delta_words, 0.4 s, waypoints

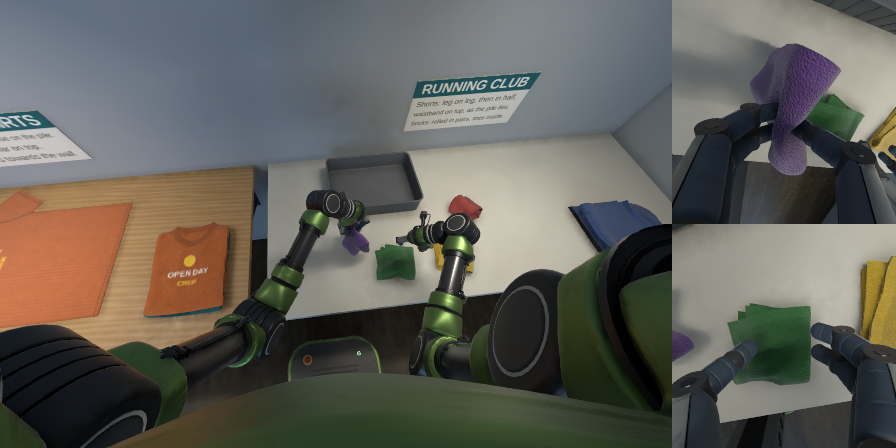R 268 847 389, -3 97 24, 100 4 -5, 51, tips 0 -35 146, 12 34 147, -12 34 147. L 63 798 419, 13 99 5, 95 -14 29, 4, tips 0 11 142, 12 -10 144, -12 -11 145. Base. Camera 1775, 0 87 48, 100 0 0

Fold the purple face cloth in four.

R right 0 close 1t500500500i500500500m500500500 L left 1 down 1 tipaway 0 close 4t500475485i500520490m500520490 B500500500
